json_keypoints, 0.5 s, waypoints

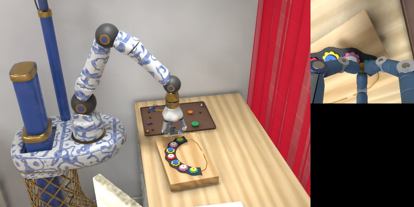R 442 -91 933, 1 1 -100, 82 57 1, 8, tips 0 -12 132, 11 6 132, -10 5 132. Base. Camera 245 -1366 1871, 8 85 -52, 99 -12 -4
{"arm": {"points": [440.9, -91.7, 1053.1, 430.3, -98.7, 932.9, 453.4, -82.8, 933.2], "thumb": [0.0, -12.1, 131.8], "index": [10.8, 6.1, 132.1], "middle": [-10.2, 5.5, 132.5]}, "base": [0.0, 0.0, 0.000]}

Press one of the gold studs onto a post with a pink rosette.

{"arm": {"points": [438.3, -115.7, 1053.7, 431.0, -121.1, 933.7, 447.4, -109.8, 933.8], "thumb": [0.0, -8.5, 129.7], "index": [4.7, 3.0, 128.0], "middle": [-3.9, 2.1, 128.4]}}
